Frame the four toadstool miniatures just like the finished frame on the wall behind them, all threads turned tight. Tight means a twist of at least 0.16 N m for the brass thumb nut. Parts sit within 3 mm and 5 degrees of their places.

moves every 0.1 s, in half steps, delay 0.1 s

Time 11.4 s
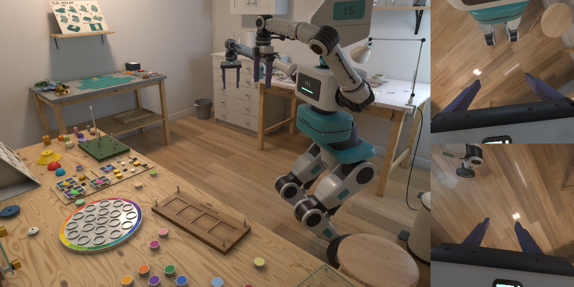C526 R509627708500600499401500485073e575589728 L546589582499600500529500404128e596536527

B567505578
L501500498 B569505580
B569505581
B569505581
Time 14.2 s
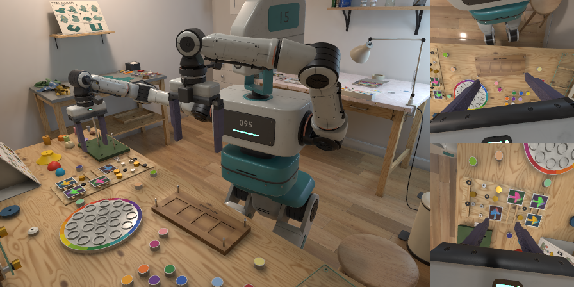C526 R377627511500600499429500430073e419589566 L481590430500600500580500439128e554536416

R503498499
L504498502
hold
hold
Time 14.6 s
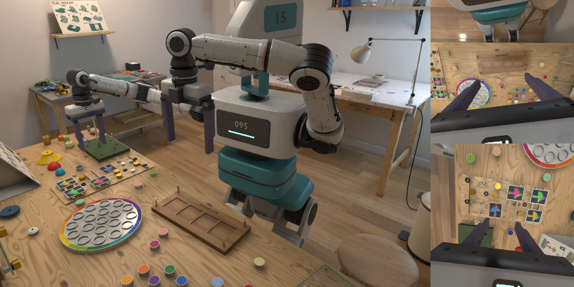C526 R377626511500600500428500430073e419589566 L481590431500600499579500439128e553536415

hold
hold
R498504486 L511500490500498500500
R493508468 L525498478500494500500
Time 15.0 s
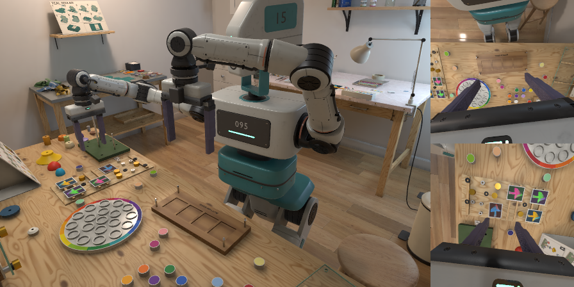C526 R377627510500600499428500430073e419588566 L482590430500600499580500440128e554536414

R489512442 L545496463500490500500
R485516421 L563496449500486500500
R483522407 L574494439500484500500e578500469
R481524401 L579494437500482500500e582502474
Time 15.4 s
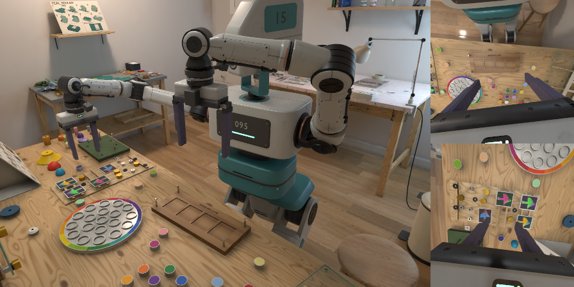C526 R374630494500600500428500430073e414582554 L494589419499600499585500448128e567536407

R480532403 L581494438501482498500e580508475
R482540408499498502500 L580494435501482498500e576512478
R484550429 L580496435501482498500e574516481
R490552454 L579494437500482500500e571520484
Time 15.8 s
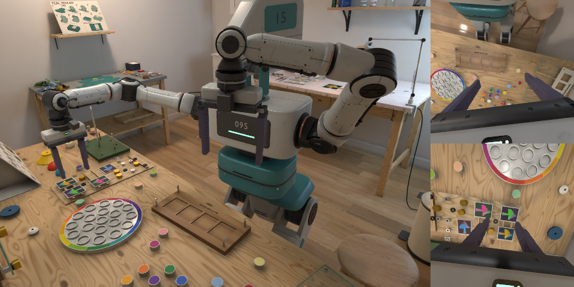C526 R370639474500600501429501430073e410579537 L512588405499600500592501461128e586538402

R495544478 L579494437498484499500e568522487
R498530490 L580494435499484497500e564524490
R499514497 L580494435501482498500e561526492
L580494435501482498500e557526495
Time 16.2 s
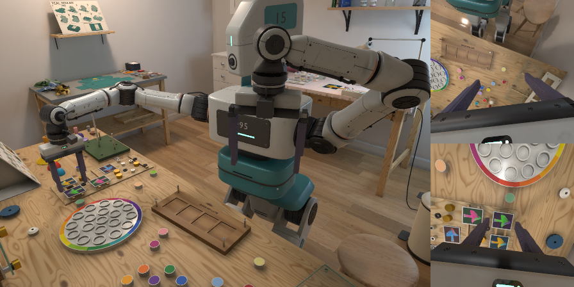C526 R370646471500600500429500430073e410580535 L533586389499600500597501475128e601544400

L580494435499482497500e553528495
L580494435498482499500e547528497
L580494435498482499500e544526500
L578494439499484497500e538518504
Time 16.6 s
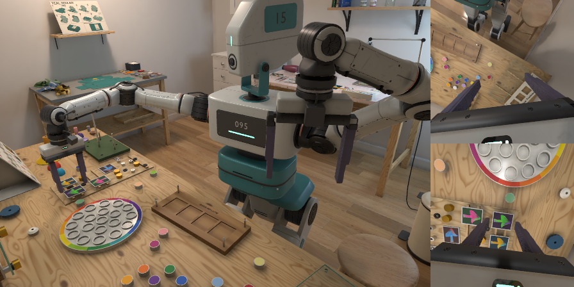C526 R370646471500600500429500430073e410581535 L551585375499600500599501488128e612551399

L566496447499486497500e530506511
L553496456498488499500e521498516
L539496467498490499500e513494515
L524498480e507494510
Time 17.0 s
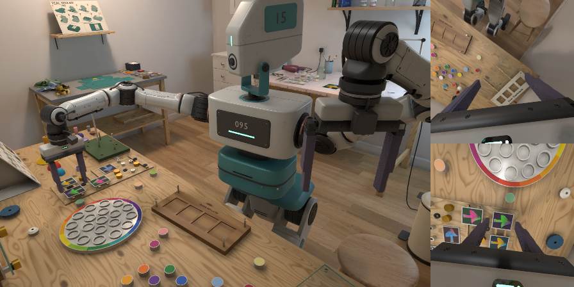C526 R370646471500600500429500430073e410581535 L561584366499600500600501497128e618551402

L510498492
L503500497500498500500
hold
hold
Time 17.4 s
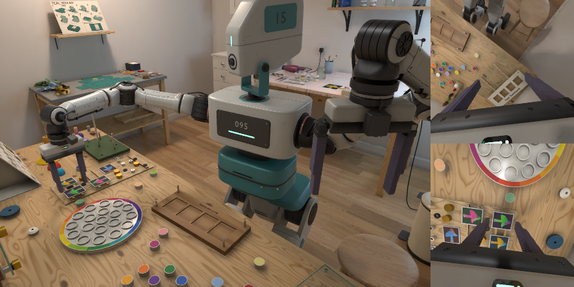C526 R369646471500600500429500430073e410581535 L562584365499600500600501498128e618551402

R500506500
R498514499
R500518500
R500518500
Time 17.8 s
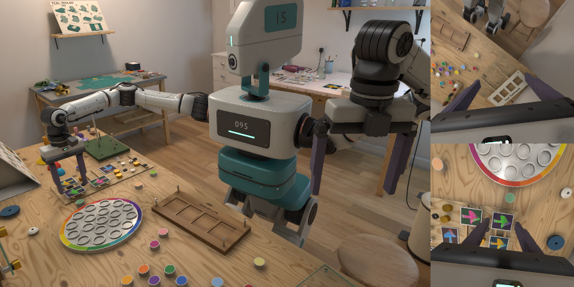C526 R369649471500600500429500430073e410581535 L562584365499600500600501498128e618551402

R500516500
R500512500
R500508500
hold
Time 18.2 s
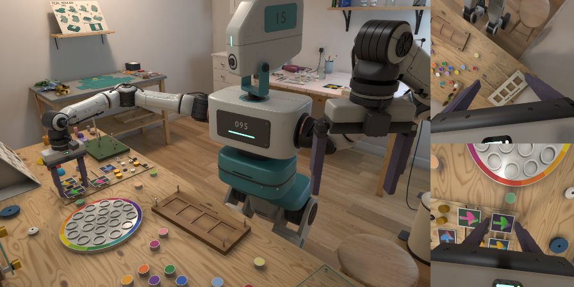C526 R369652471500600500429500430073e410582535 L562584365499600500600501498128e618551402

hold
R500500500500502500480
hold
hold
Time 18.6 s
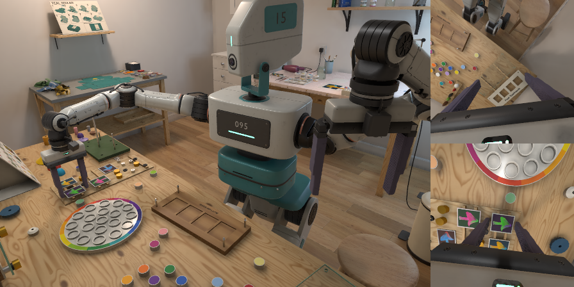C526 R369652471500600500428500430067e410582535 L562584365500600500600500498128e618551402

hold
hold
hold
R500482500
R503462499
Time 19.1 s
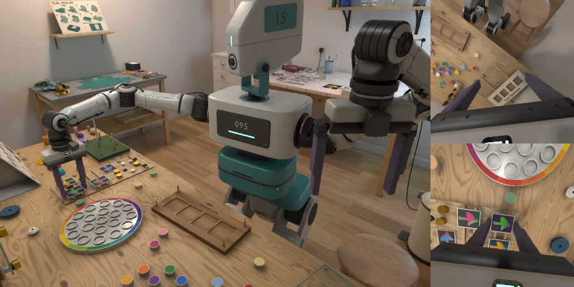C526 R369650471500600500428500430063e410582535 L562584365500600500600500498128e618551402

R521442492500498500500
R542432486e506468501
R569444479501496498500
R592466472 L500500500
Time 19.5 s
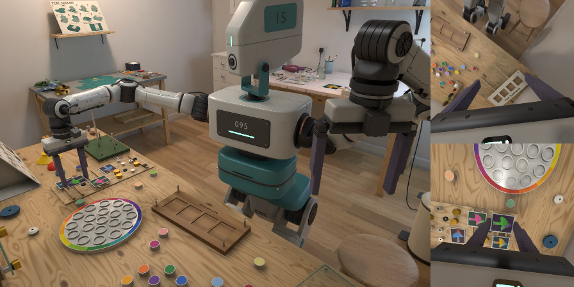C526 R381636467500600500430500429063e411577536 L562584365500600500600500498128e618551402

R603486468501498498500
R605496467501498498500
R606500465
R606500465499498497500e503482479
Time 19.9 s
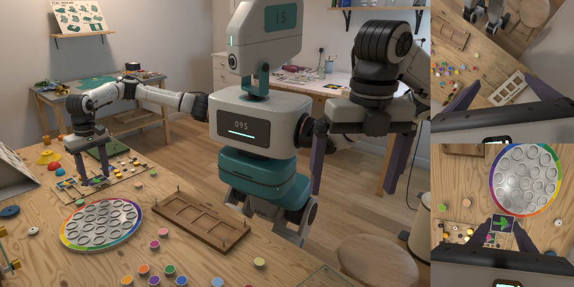C526 R405635460500600501431500428063e411575535 L562584365500600500600500498128e618551402

R606500465498496499500
R606500465
R604500464501498498500
R604500464501496498500
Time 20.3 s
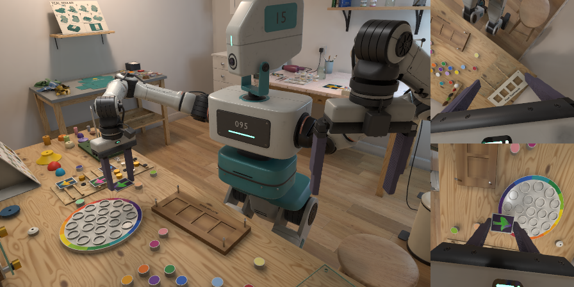C526 R428635452499600501432500426063e412570527 L562584365500600500600500498128e618551402

R603500466e513472447
R605500467499498497500e518470442
R605500467499498497500e521474435
R604502464e525476430
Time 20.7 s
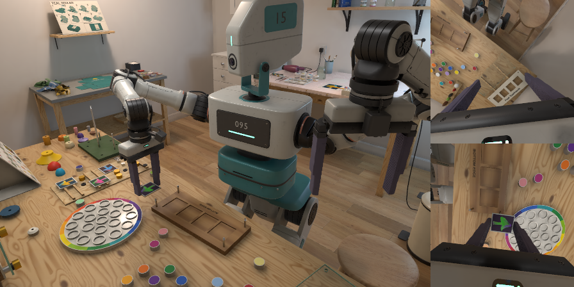C526 R451635445500600501434500425063e416564513 L562584365500600500600500498128e618551402

R604502464499496497500e531478426
R601504467
R589512473498498499500
R572522478
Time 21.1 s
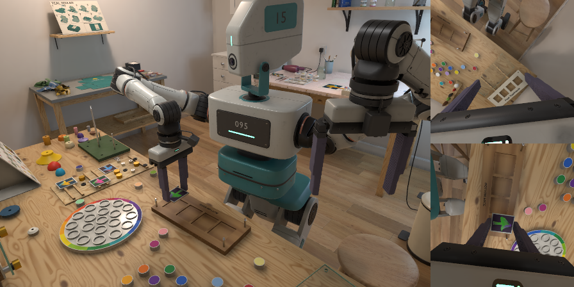C526 R471637439500600500435500424063e424560497 L562584365500600500600500498128e618551402

R542528486
R514526493
R503516499
R500504500500498500500
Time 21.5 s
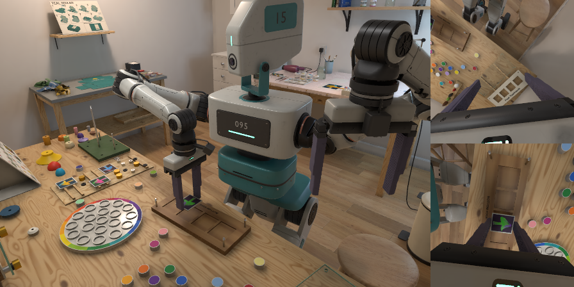C526 R476642437500600500435500424063e426561491 L562584365500600500600500498128e618551402

hold
R500500500
R500502500
R499508502
R497516503
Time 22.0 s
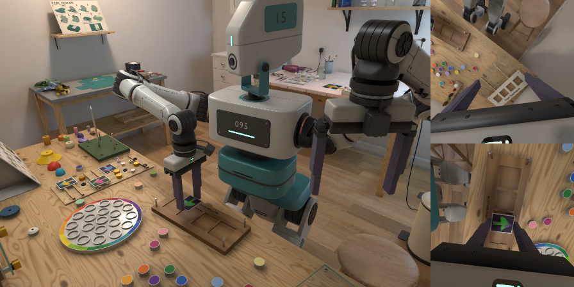C526 R476643437500600500436500423063e426562491 L562584365499600500600501498128e618551402

R497522503
R499526502
R500526500
R500522500e502502496
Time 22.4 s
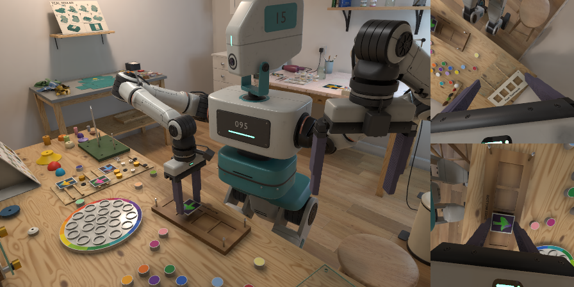C526 R476647437500600500436500423063e425564490 L562584365499600500600501498128e618551402

R500516500
R500510500
R500508500
R500506500
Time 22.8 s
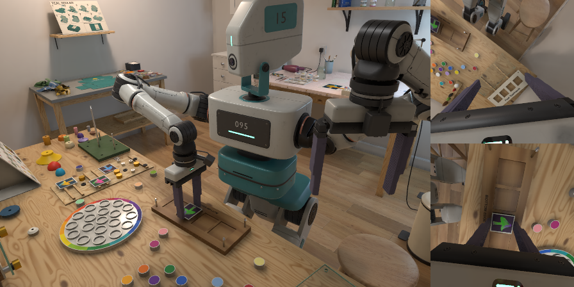C526 R476651437500600500436500423063e425564490 L562584365499600500600501498128e618551402

hold
R500502500
hold
hold
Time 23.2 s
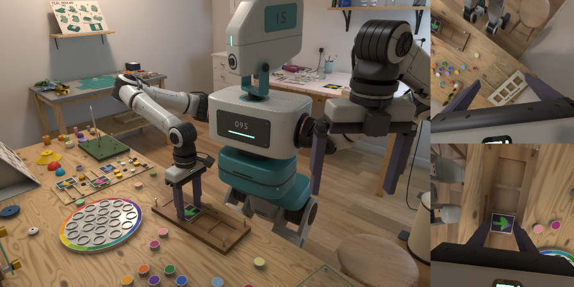C526 R476651437500600500436500423063e425565490 L562584365499600500600501498128e618551402

hold
R499500502500500500510
R500500500500500500507
hold
R500500500
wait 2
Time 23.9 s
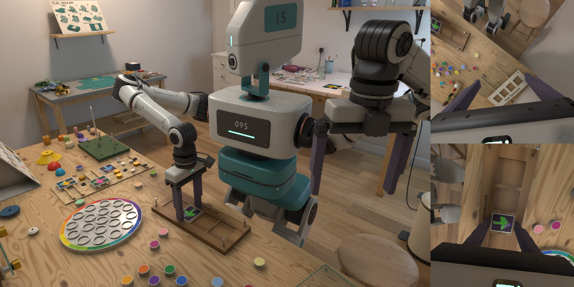C526 R476651437500600500436500423070e425565490 L562584365499600500600501498128e618551402

R500490500
R500476500
R495454502
R489432506500502500500
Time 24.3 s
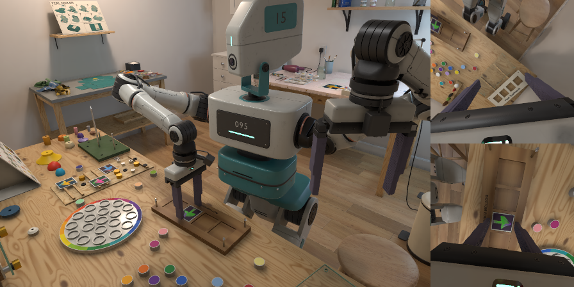C526 R475646438500600500436500423070e425563492 L562584365499600500600501498128e618551402

R468434518500502500503
R437458537
R416482550501502498500e461508586
R408494553
